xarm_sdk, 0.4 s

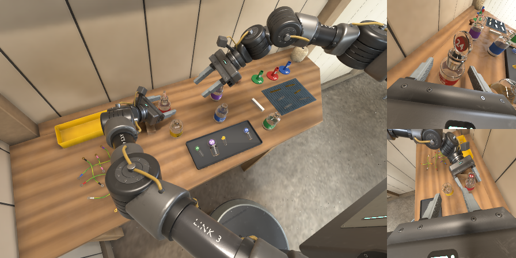R 623 140 1055, 3 76 -65, 100 -4 0, 51. L 711 236 896, 27 -86 -44, -95 -30 0, 84. Camera 279 413 1525, 39 -32 -86, -46 -88 12
right.set_servo_cartesian([623.2, 140.4, 1054.6, -179.7, -49.6, 87.2])
right.set_gripper_position(393)
left.set_servo_cartesian([710.5, 235.8, 895.8, -180.0, -64.0, -72.5])
left.set_gripper_position(649)

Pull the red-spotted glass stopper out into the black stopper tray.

right.set_servo_cartesian([661.6, 171.7, 1012.0, -180.3, -61.2, 66.7])
left.set_servo_cartesian([710.4, 235.9, 895.8, -180.1, -64.0, -72.4])
